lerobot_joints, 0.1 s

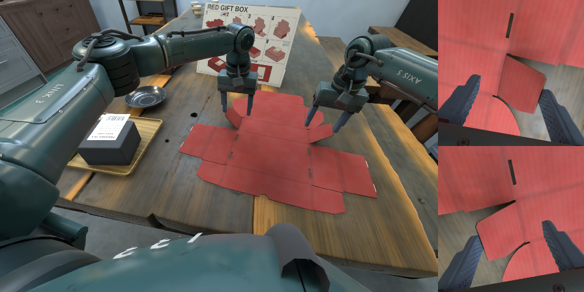R joints 90 19 -88 57 -90 90 -144, 600 -137 65, 1 4 -100, -3 100 4, 72. L joints 93 19 -95 58 96 -87 40, 594 125 66, 0 -5 -100, -2 100 -5, 70. Torso joints 250. Base. Head 18 47. Camera 104 25 418, 65 22 -73, 31 -95 0
{"right_j1.pos": 89.7, "right_j2.pos": 19.3, "right_j3.pos": -87.8, "right_j4.pos": 56.7, "right_j5.pos": -89.6, "right_j6.pos": 89.9, "right_j7.pos": -144.2, "right_grip.pos": 65, "left_j1.pos": 93.0, "left_j2.pos": 18.7, "left_j3.pos": -94.5, "left_j4.pos": 58.0, "left_j5.pos": 96.5, "left_j6.pos": -86.8, "left_j7.pos": 40.5, "left_grip.pos": 64, "t1.pos": 249.9, "forward.pos": 0.0, "left.pos": 0.0, "turn_left.pos": 0.0, "pan.pos": 18.3, "tilt.pos": 46.8}

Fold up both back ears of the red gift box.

{"right_j1.pos": 89.2, "right_j2.pos": 17.9, "right_j3.pos": -85.3, "right_j4.pos": 55.3, "right_j5.pos": -87.1, "right_j6.pos": 88.4, "right_j7.pos": -144.2, "right_grip.pos": 55, "left_j1.pos": 92.8, "left_j2.pos": 17.1, "left_j3.pos": -93.0, "left_j4.pos": 56.5, "left_j5.pos": 99.4, "left_j6.pos": -85.1, "left_j7.pos": 40.0, "left_grip.pos": 55, "t1.pos": 249.4, "forward.pos": 0.0, "left.pos": 0.0, "turn_left.pos": 0.0, "pan.pos": 18.3, "tilt.pos": 46.7}
